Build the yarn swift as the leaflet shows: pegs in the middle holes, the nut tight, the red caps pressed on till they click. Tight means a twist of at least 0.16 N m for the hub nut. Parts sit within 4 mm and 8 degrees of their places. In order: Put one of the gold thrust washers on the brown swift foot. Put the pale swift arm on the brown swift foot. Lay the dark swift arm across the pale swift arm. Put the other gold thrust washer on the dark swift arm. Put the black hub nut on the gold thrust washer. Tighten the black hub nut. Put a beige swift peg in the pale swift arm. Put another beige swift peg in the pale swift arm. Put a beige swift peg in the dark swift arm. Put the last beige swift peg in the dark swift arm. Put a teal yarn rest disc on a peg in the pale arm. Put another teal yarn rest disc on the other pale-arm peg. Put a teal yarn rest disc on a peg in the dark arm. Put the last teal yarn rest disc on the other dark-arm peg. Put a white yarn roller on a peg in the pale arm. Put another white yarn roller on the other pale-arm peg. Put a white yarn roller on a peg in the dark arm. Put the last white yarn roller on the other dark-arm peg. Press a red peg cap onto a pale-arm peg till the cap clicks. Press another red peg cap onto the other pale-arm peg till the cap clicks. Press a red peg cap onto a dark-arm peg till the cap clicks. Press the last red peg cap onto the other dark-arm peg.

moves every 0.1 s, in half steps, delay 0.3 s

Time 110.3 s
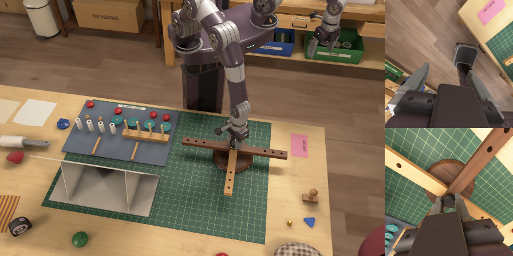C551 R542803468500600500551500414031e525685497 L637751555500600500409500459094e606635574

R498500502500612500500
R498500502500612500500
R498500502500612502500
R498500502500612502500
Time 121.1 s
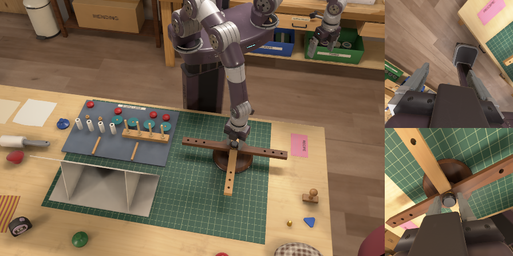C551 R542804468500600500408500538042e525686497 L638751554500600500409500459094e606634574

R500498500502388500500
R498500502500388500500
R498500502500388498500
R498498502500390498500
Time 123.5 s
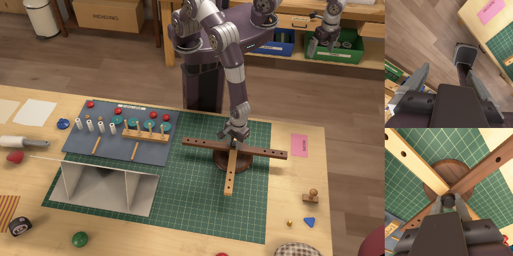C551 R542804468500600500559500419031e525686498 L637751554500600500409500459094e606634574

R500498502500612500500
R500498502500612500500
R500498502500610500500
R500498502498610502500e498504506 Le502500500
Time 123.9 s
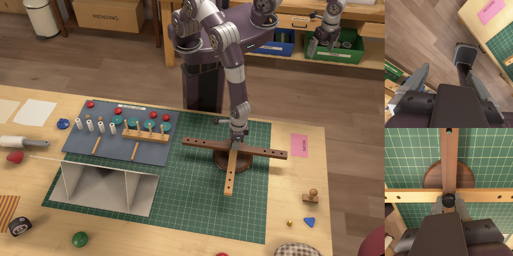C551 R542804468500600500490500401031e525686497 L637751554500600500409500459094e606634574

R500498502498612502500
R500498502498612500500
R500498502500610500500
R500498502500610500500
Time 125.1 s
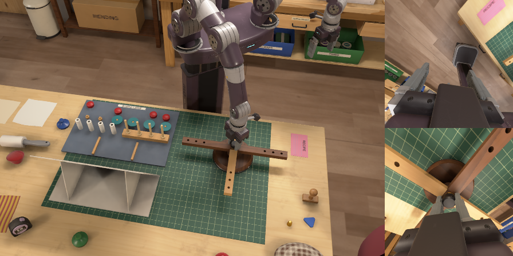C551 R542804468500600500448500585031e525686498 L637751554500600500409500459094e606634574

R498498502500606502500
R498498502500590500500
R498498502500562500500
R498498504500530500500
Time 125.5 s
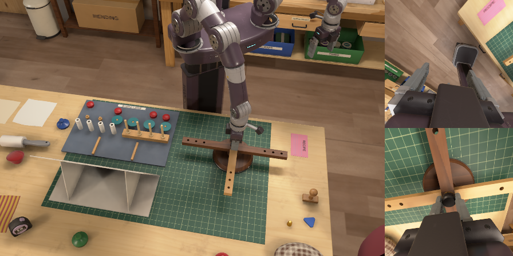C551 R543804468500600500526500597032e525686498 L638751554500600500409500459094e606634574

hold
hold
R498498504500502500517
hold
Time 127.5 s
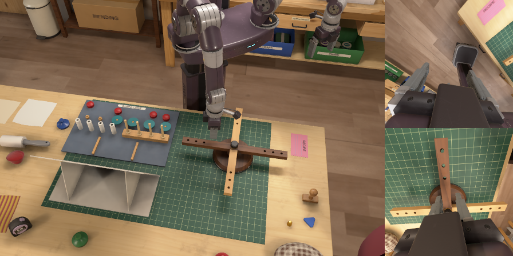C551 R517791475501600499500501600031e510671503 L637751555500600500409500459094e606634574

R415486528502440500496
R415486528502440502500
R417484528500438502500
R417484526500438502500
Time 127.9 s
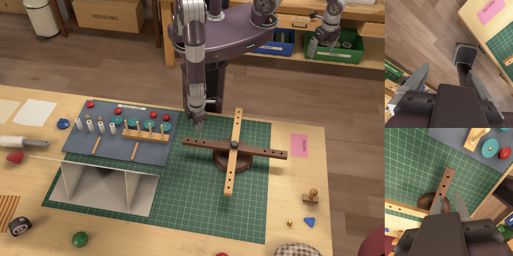C551 R500789481501600499456501590027e498667505 L637751554500600500409500459094e606634573

R417486526500440502500
R417488526500440502500
R419492526500440502500
R431504522502450502500
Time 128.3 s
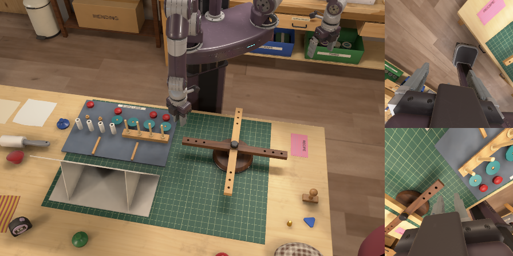C551 R482785486501600499421501561027e487663509 L637751555500600500409500459094e606634573

R445516519502460502500
R466528509500476502500
R484532506500490502500
R494526502
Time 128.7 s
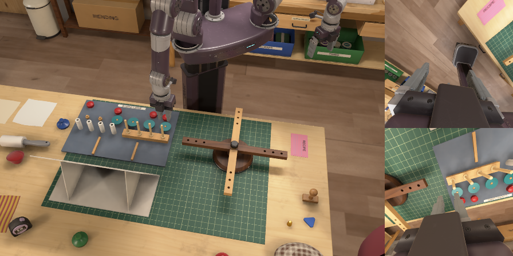C551 R466785491501600500403501525027e477662513 L637751555500600500409500459094e606634574

R500516502
hold
R500500502
hold
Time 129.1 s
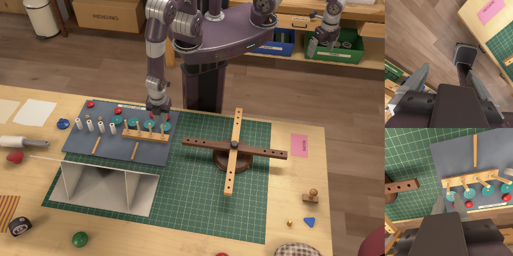C551 R463791492500600500402500518027e472667510 L637751554500600500409500459094e606634574

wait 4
R502500502
hold
hold
hold
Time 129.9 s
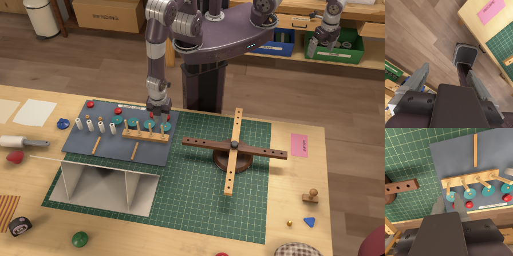C551 R463792492500600500402500518027e472668510 L637751554500600500409500459094e606634574

R500506500
R500516498
R500532498
R500544498
R500552500
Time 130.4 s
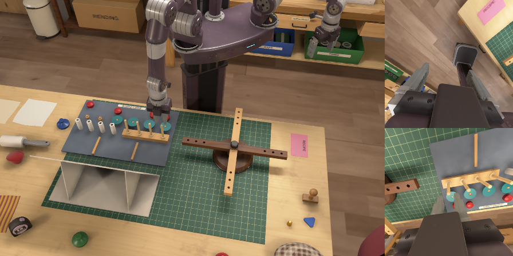C551 R463792492500600500402500518027e472668509 L637751555500600500409500459094e606634574

R500552500
R500542500
R500532502e498532496 Le500498500
R500520502
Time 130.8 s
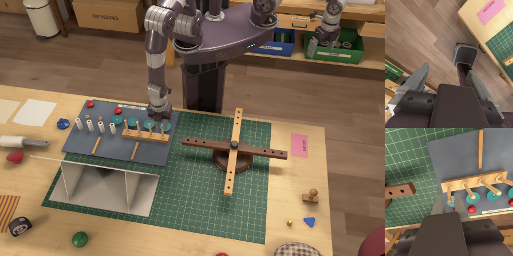C551 R464802491500600500402500518027e470677505 L637751554500600500409500459094e606634574

R500512502500500500473
hold
hold
hold
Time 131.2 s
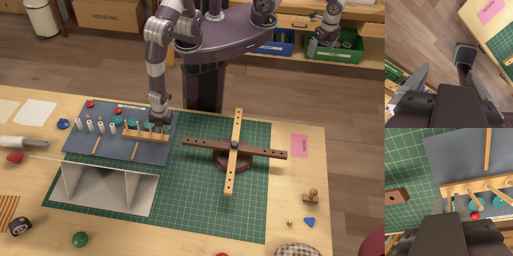C551 R464809491500600500402500518027e470684503 L637751554500600500409500459094e606634573

hold
R500494502
R500484502
R500466502
R502450498
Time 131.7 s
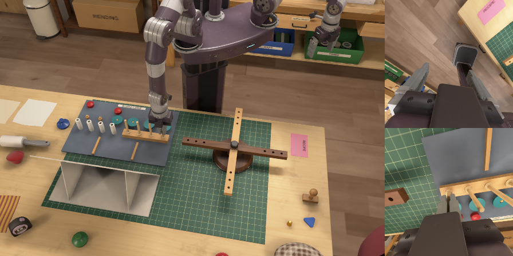C551 R464810491500600500402500518009e469684503 L637751554500600500409500459094e606634573

R510438492500506500500
R523434481500514500500
R545440463502528500500
R564450444502540500500
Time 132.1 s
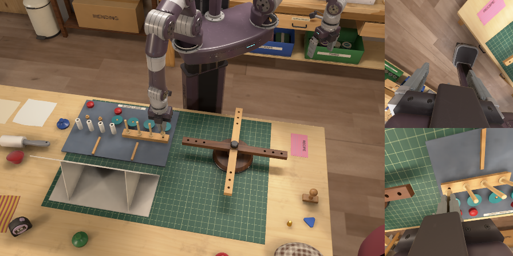C551 R464800490500600499402500520009e472675506 L637751554500600500409500459094e606634573

R580460430500550498500
R588468422500556498500
R592474418500560498500
R592474418498560498500
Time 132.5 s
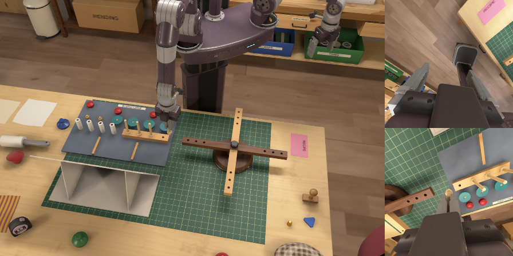C551 R475790481499600500409499541009e480668506 L637751555500600500409500459094e606634573

R592474418498558498500
R594472418498560498500
R594472416498560498500
R592472418498558498500
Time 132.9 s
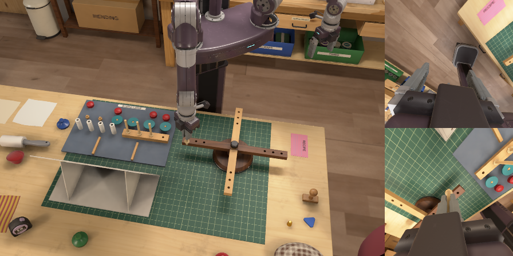C551 R494784464499600500434499575009e493667500 L637751554500600500409500459094e606634573

R590474420498558500500
R588476422498556500500
R580480430498550498500
R568486440498544498500
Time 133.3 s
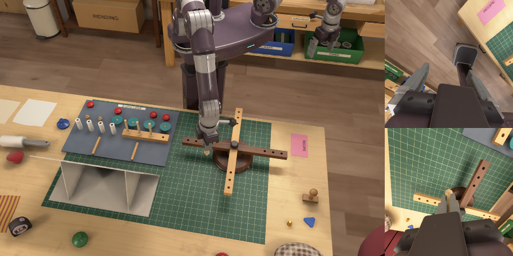C551 R514778446499600501473499596009e504671494 L637751554500600500409500459094e606634573

R553500453498536500500
R541514465498528500500e527536473 Le500500498
R525526479498516498500e517530478
R510530492498506498500e506526486
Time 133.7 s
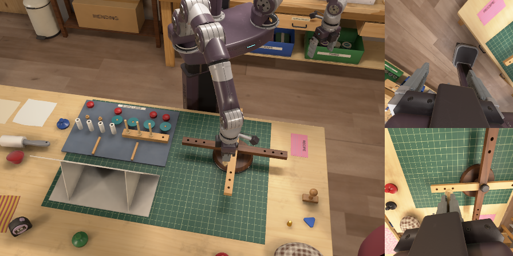C551 R530775432500600501508499600009e512678487 L638751554500600500409500459094e606634574

R502524500e504520492
R498512502e502510496
R498504502e502508496
Re502504498
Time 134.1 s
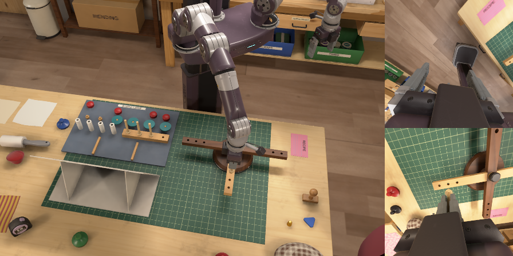C551 R535780428500600500518500598009e516685483 L638751554500600500409500459094e606634574

hold
hold
hold
hold
hold
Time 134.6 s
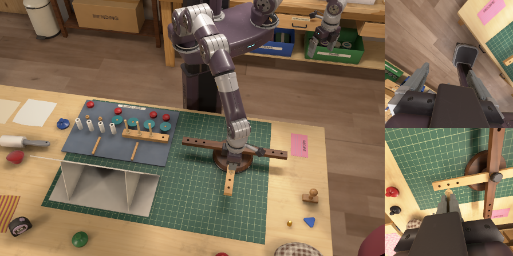C551 R535782427500600500518500598009e516686482 L637751554500600500409500459094e606634574

R498498504
hold
R498498502
hold
hold
R498498502
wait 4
R498506502
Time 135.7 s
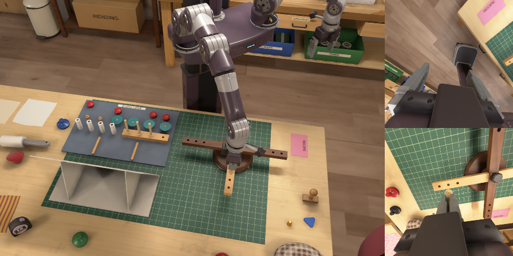C551 R535782428500600500518500598009e516686482 L637751554500600500409500459094e606634574

R498514502
R496528500
R496538500
R496538502
R498530502
R496524502
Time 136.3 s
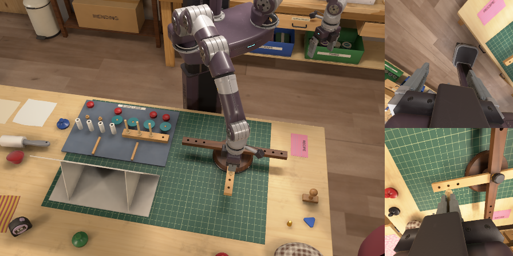C551 R535785428500600500518500598009e516689482 L637751555500600500409500459094e606634574

R496520504
R498518504
R498518502
R498514502
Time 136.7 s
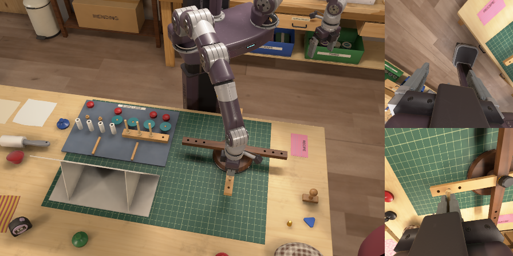C551 R534792427500600500518500598009e517694480 L637751554500600500409500459094e606634574

R498510502
hold
R500500502
hold
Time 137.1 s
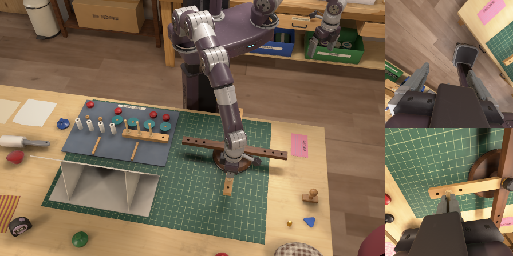C551 R534797428500600500518500598009e517697480 L637751554500600500409500459094e606634574

hold
R498498502500500500519
hold
hold
hold
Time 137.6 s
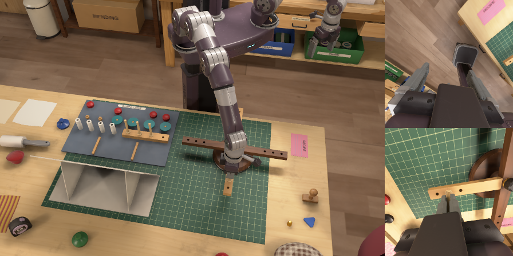C551 R534797428500600500518500598009e517698480 L637751554500600500409500459094e606634574

R498496502
R500490502
R500480502
R498464502
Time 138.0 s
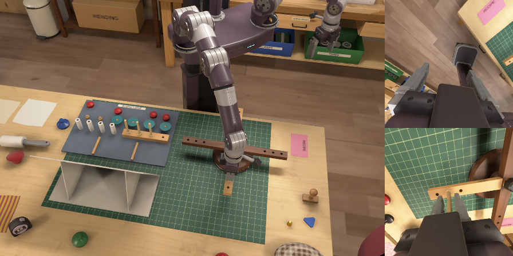C551 R534797428500600500518500598028e517698480 L637751554500600500409500459094e606634574

R496448504
R492436508500496500500
R482434516500490500500
R461446531502480500500
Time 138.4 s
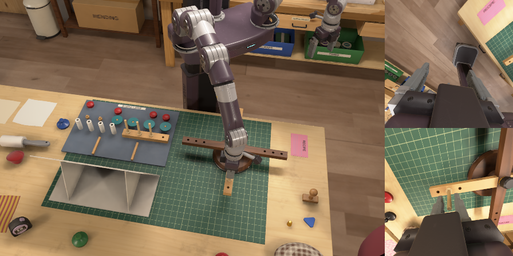C551 R534792428500600500518500598028e517694481 L637751554500600500409500459094e606634574

R441460546502470500500
R422480560502460500500
R408494572502452500500
R402502577502448500500
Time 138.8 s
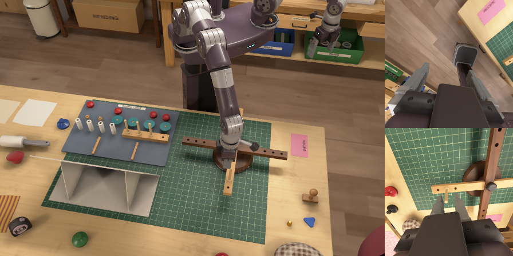C551 R528780432500600500507500600028e514681484 L638751554500600500409500459094e606634574

R400504579502448500500
R400504581502446502500
R400504581502446502500
R400504579502446500500
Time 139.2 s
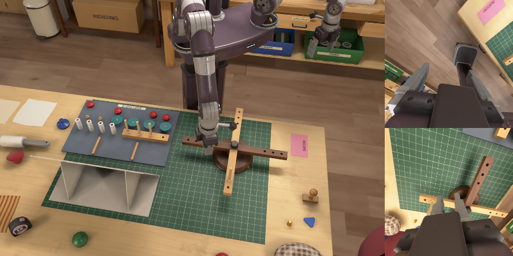C551 R509779447501600499472501596028e503670491 L637751555500600500409500459094e606634574

R400504579502448500500
R400506581500446502500
R400506581500446502500
R402504579502448502500
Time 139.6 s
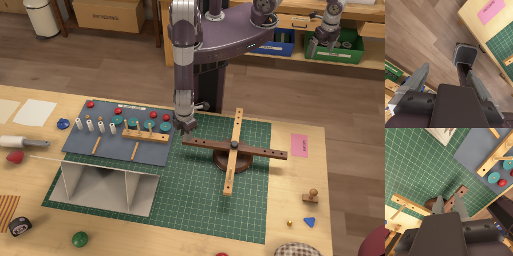C551 R488780463501600500436501577028e491663498 L637751554500600500409500459094e607634573

R404504577502448502500
R414508570502454502500
R426514560502460502500
R443522547502468502500
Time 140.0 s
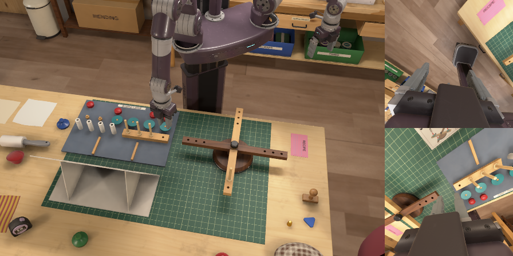C551 R467781480501600499412501547028e478660505 L637751554500600500409500459094e607634573

R457530535500478502500
R475534519500488502500
R490532510
R496524504
